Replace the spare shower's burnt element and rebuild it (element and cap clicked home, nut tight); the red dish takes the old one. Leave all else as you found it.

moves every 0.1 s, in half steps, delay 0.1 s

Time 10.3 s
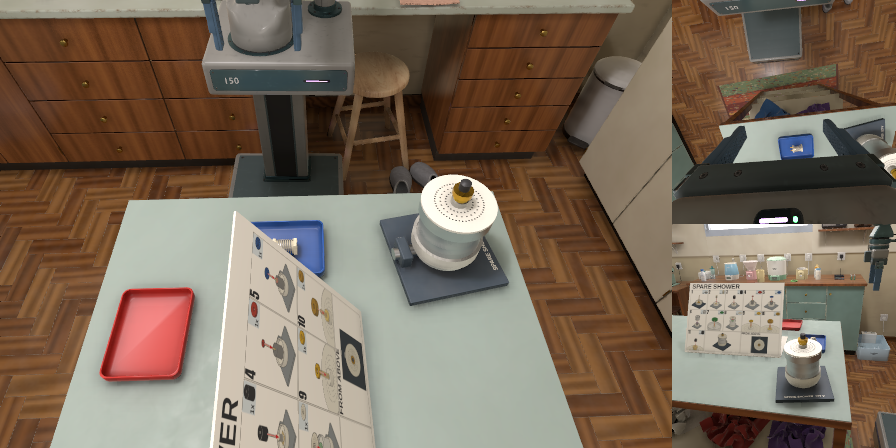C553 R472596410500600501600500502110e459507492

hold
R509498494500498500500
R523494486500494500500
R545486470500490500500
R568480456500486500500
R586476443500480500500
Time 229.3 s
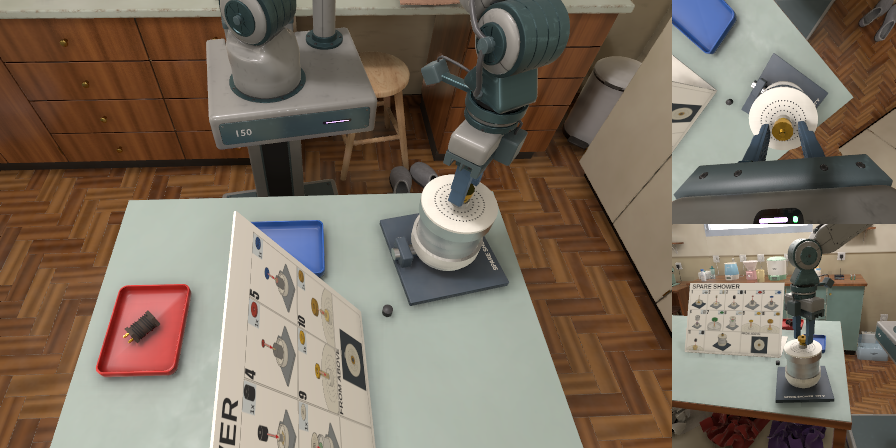C553 R549619357500600500552500585040e509523427

R500498500500374500500
R500500500499374502500
R498500499499374502500
R498500499499374502500
R500500500499374502500e481498485
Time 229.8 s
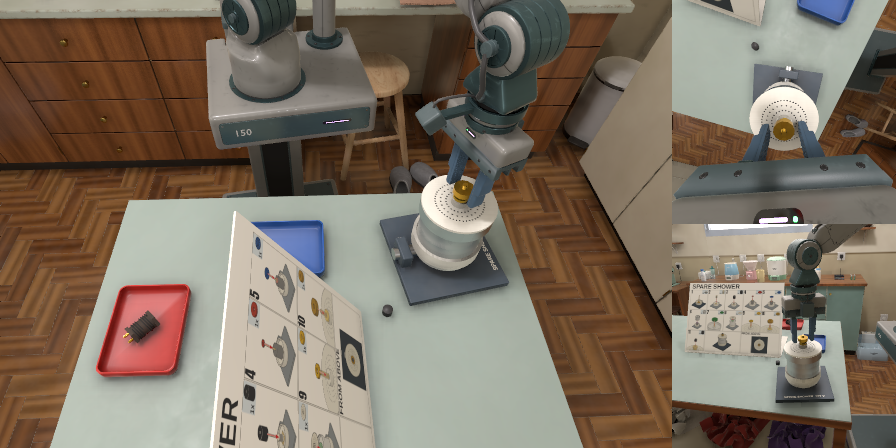C553 R549619357500600500437500578040e502521421

R500500500500376500500
R500500500500392500500
R498500499500414500500
R499500502499444502500
R502500501500470500460
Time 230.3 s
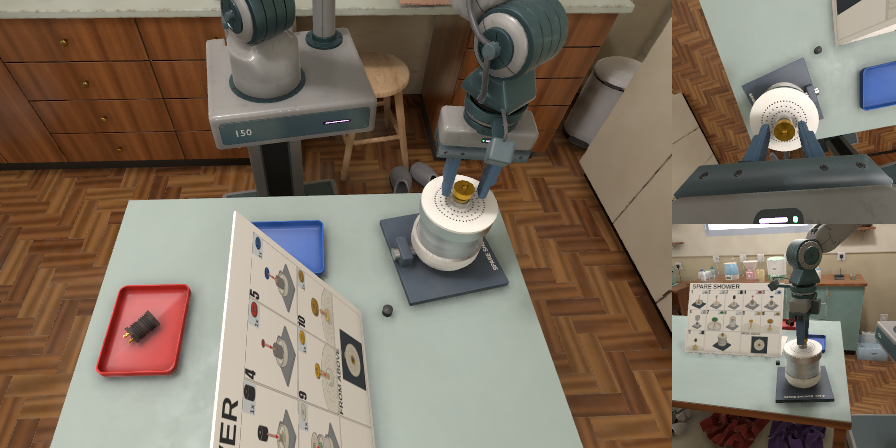C553 R549619357500600500400500496040e498521418

R502500501500488500500
R500500500500496500500
hold
R501500498500502500500
R501500498500528500500
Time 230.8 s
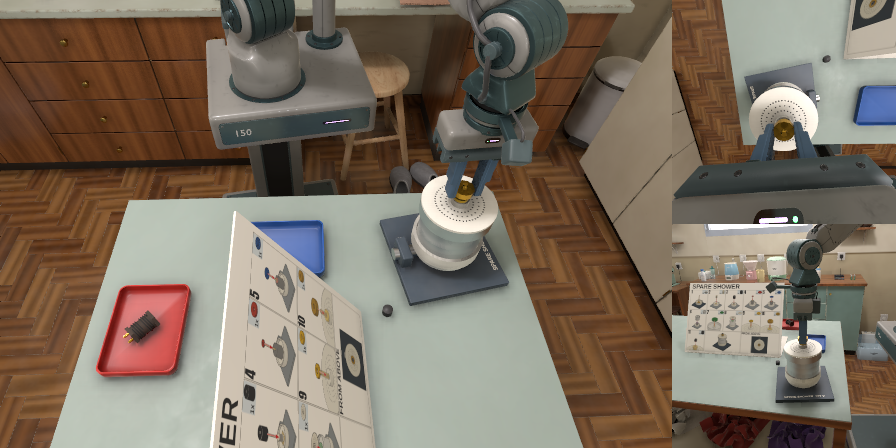C553 R548619357500600500401500487027e498521418

R501500498501560498500e514500511
R500500500501592498500
R502500501501614498500
R502500501499626497500
R500500500499626497500
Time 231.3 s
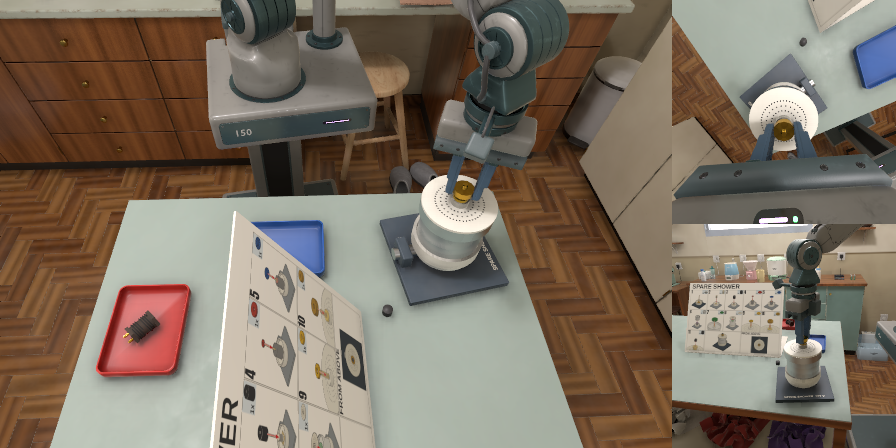C553 R548619357500600500410500544027e501521420

R500500500499626497500e526504519
R500500500499626497500
R500500500498626499500
R500500500501626498500
R500500500501626498500
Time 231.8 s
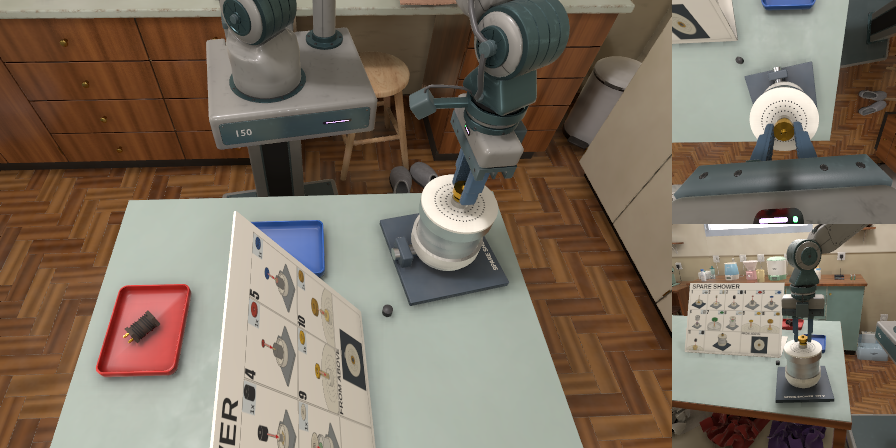C553 R549620357500600500499500600027e507522425

R501500503498628499500e528508523
R501500503501628498500
R501498503501626498500
R501498503501626498500e531512522
R501498503499626497500
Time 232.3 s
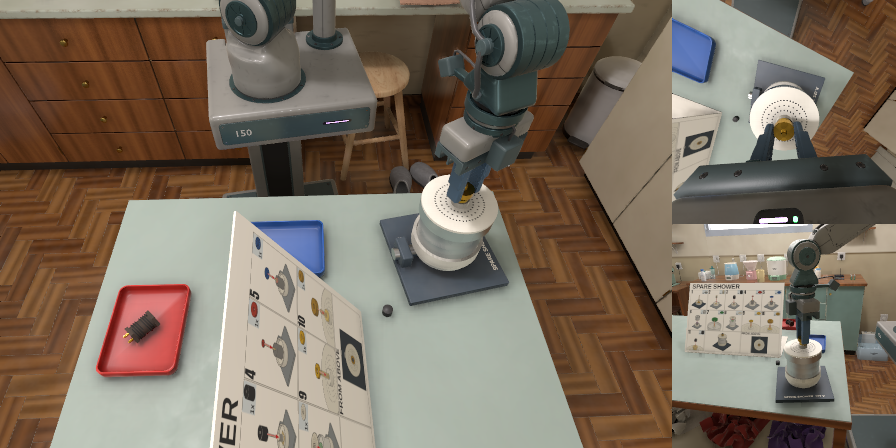C553 R548620357499600500590500544027e513524429

R501498503499626497500
R501498503499626497500
R501498503501626498500e537518521
R503498502499626497500
R503498502499626497500
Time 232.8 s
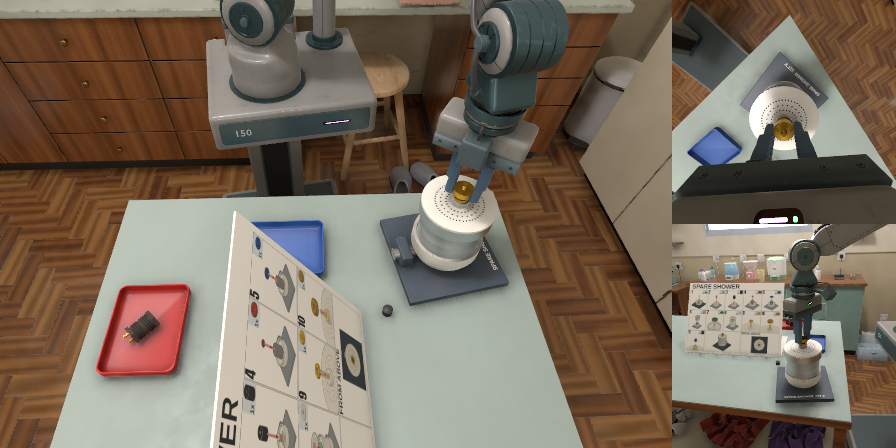C553 R548620357499600500579501439027e522529435

R503498502499626497500
R503498502499626497500e537530521
R503498502499626497500
R503498502499614497500
R503498502499594497500
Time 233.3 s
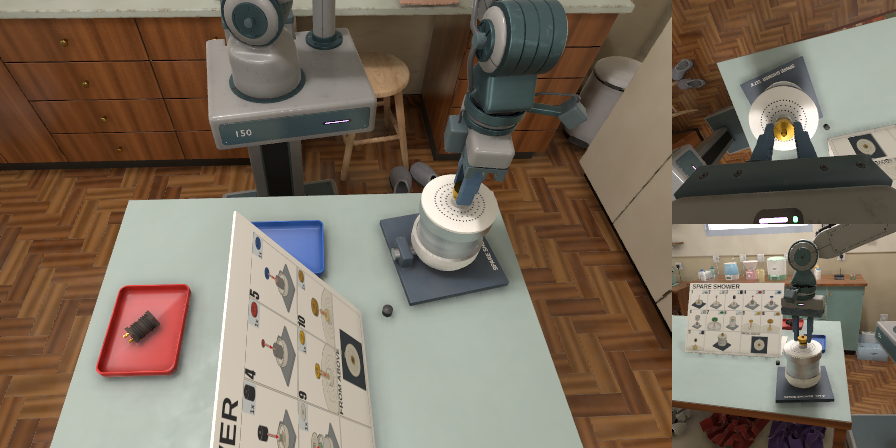C553 R548620357499600500480500402027e531536439

R503498502499560497500
hold
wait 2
R500500500500500500500
hold
hold
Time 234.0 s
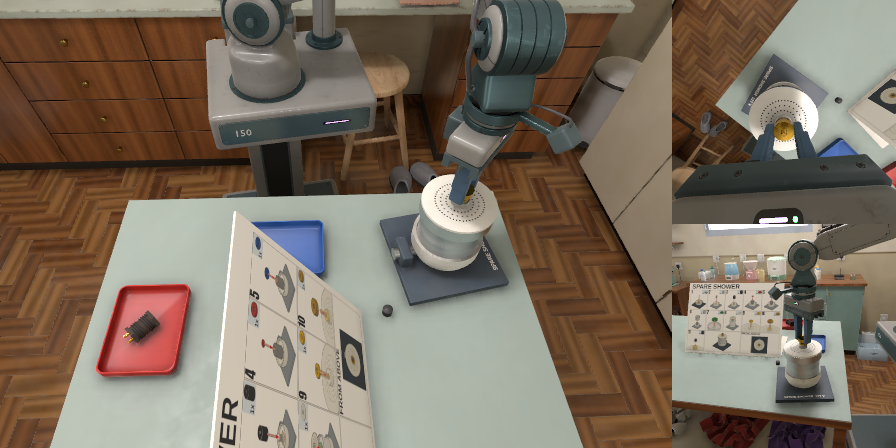C553 R548620357499600500438500422027e535539441

hold
R500500500500500500500
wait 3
R500500500500498500513
hold
hold
R498500499500500500500
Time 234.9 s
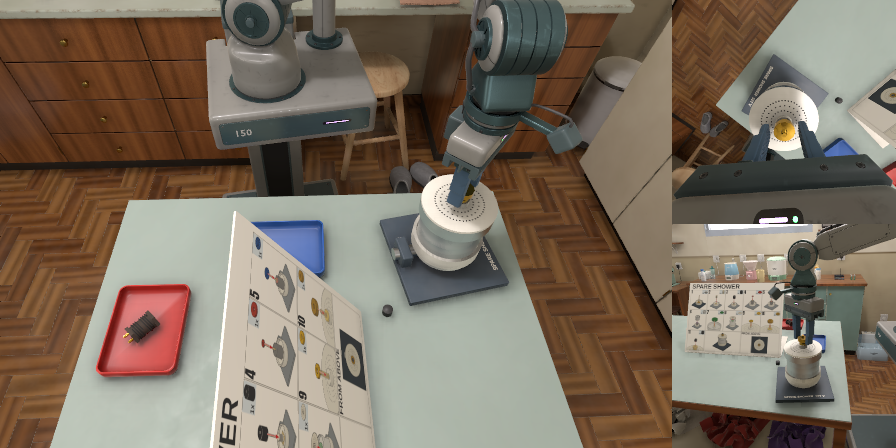C553 R548620357500600500438500421040e535539441

R500500500500496500500
R502498501500470500500
R502498501500436500500
R500498500500404500500
R500500500500386500500e466470486
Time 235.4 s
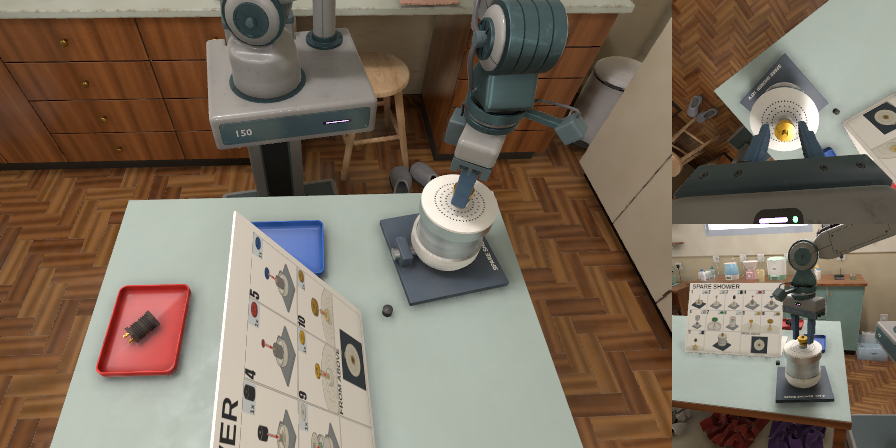C553 R549620357500600500464500407040e533537440

R500500500500376500500
R500500500500374500500
R498498499500374500500e464476482
R498498499499374502500
R500500500499374502500
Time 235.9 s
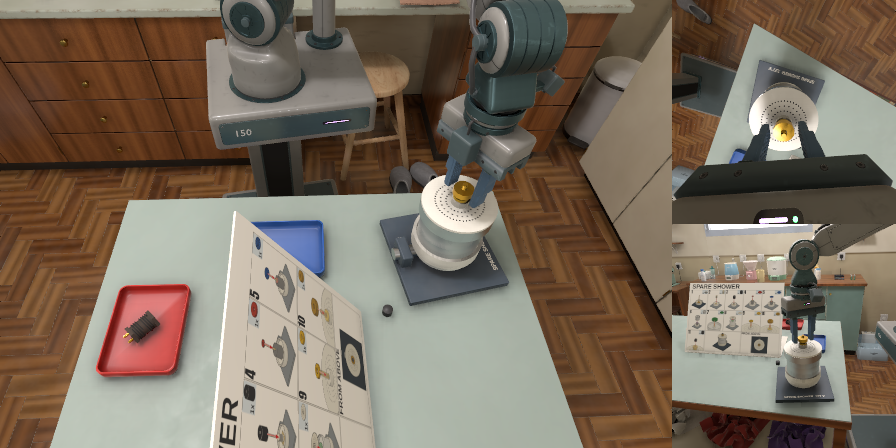C553 R549620357500600500574500433040e522529435

R500500500500374500500
R498500499500374500500
R500500500500374500500e471486482
R499500502499374502500
R500500500499374502500
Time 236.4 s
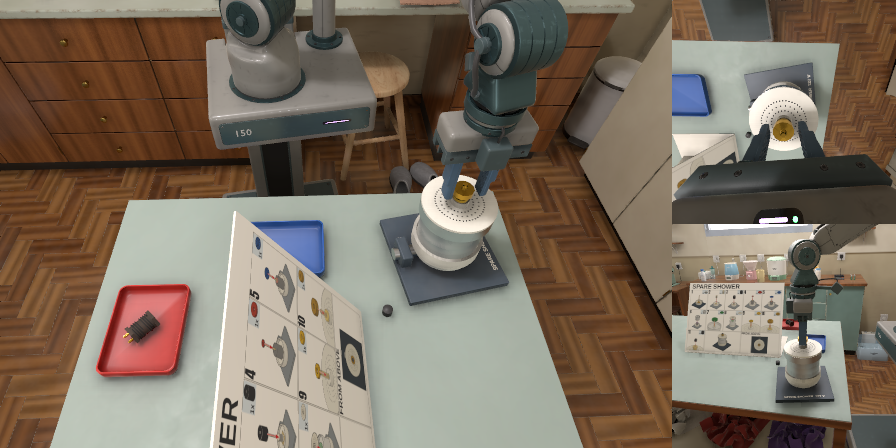C553 R549620357500600500597500526040e515525430

R498500499499374502500
R498500499500374500500
R499500502501374503500e479496484
R500500500499374502500
R502500501499374502500
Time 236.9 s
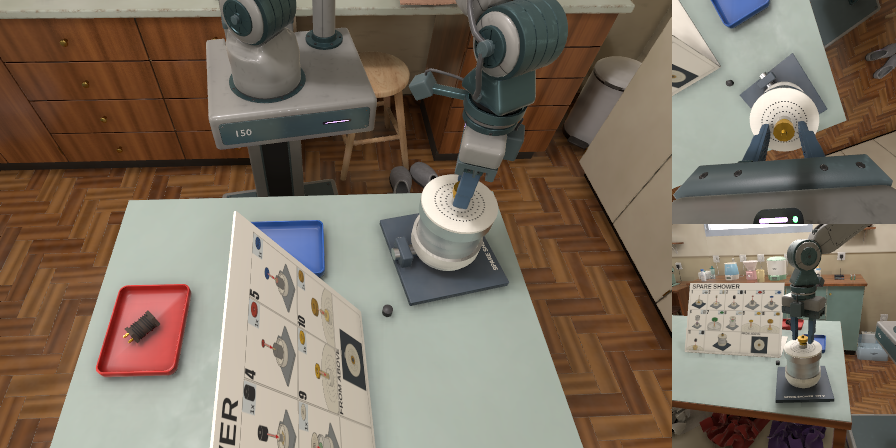C553 R548620357500600500519500598040e508523426

R498500499500374500500
R498500499502374501500
R500500500499374502500e482498487
R500500500499374502500
R499500502499376502500
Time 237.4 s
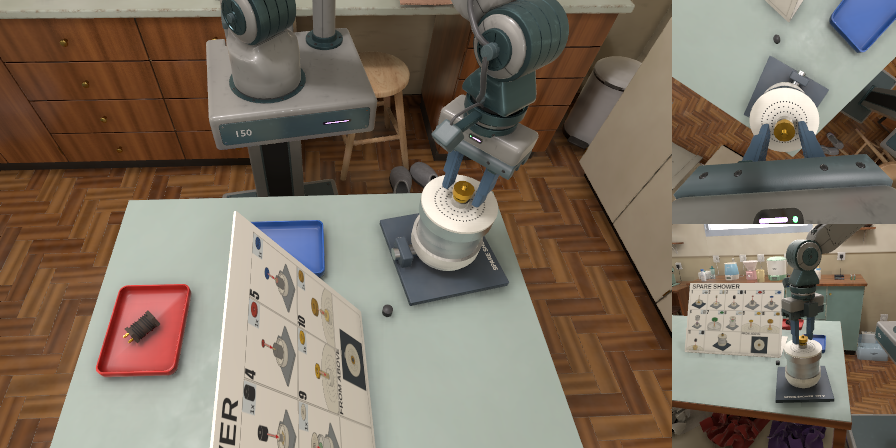C553 R549620357500600500414500551040e501522421

R498500499500394500500
R500500500500418500500
R500498500500448500500
R500500500500470500460
hold
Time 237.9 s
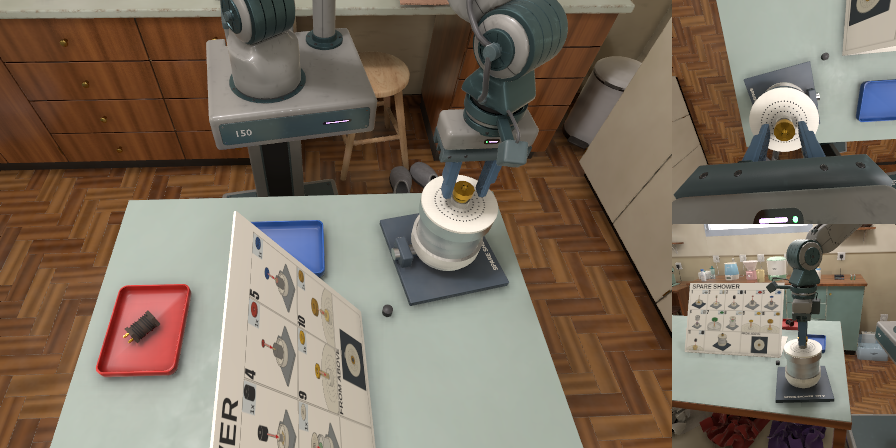C553 R549620357500600500400500491040e497521418

hold
hold
R500500500500504500500
R500500500500530500500
R500500500500562500500
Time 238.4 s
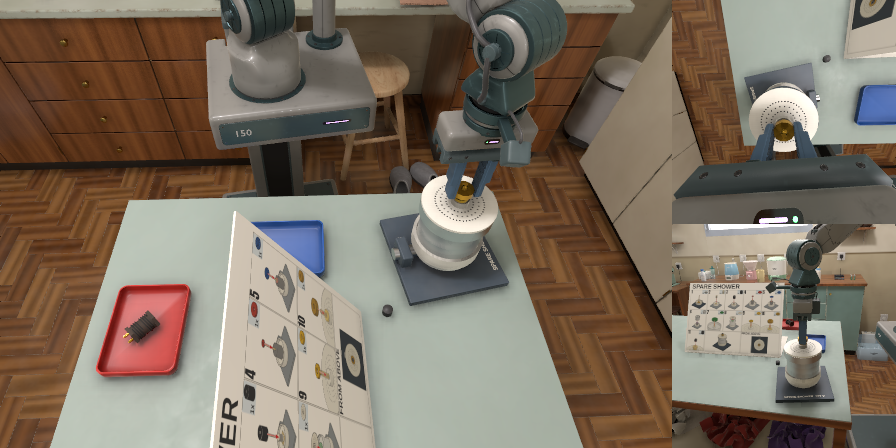C553 R548620357500600500400500490027e497521418

R500500500501594498500e521500516
R500500500501614498500
R500500500501624498500
R500500500501626498500
R502500501499626497500
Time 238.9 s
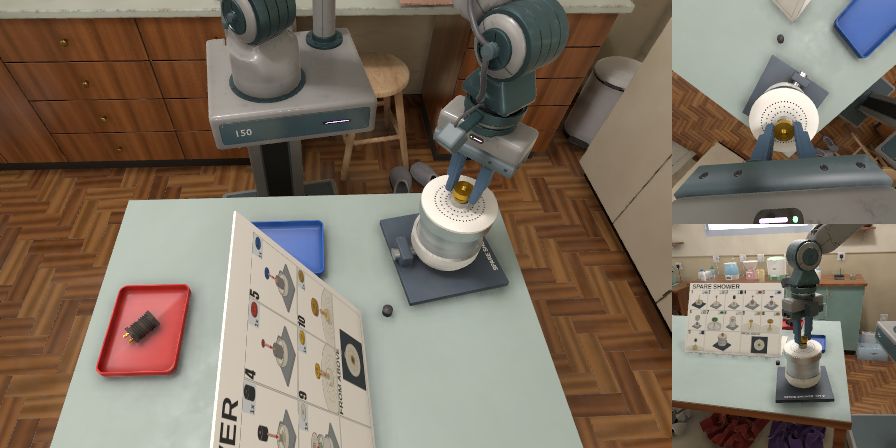C553 R548620357500600500431500572027e502522421

R502500501499626497500e525504521
R502500501499628497500
R500500500499628497500
R500498500499626497500
R500498500499626497500e528506520
